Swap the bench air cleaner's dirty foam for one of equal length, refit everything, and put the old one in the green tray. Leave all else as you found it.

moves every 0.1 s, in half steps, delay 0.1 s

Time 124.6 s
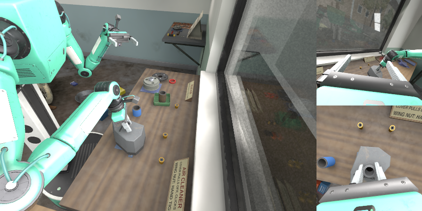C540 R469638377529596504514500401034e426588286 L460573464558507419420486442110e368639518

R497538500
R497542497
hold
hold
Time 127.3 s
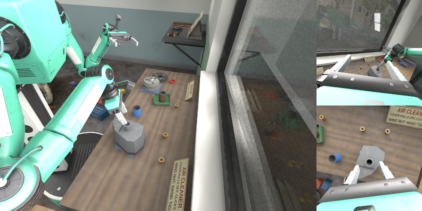C540 R465619377529596504514500401061e429582285 L461573464558507419420486442110e368639518

R487480500
hold
hold
hold
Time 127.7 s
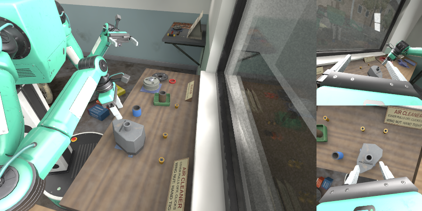C540 R462614376529596504514500401061e429580284 L461573464558507419420486442110e368639518

hold
hold
hold
hold
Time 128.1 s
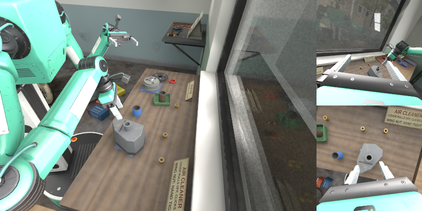C540 R462614376529596504514500401061e429580285 L461573464558507419420486442110e368639518

hold
hold
hold
hold
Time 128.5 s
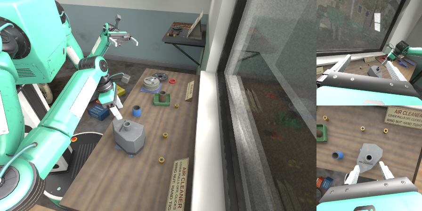C540 R462614376529596504514500401061e429580285 L461573464558507419420486442110e368639518

done
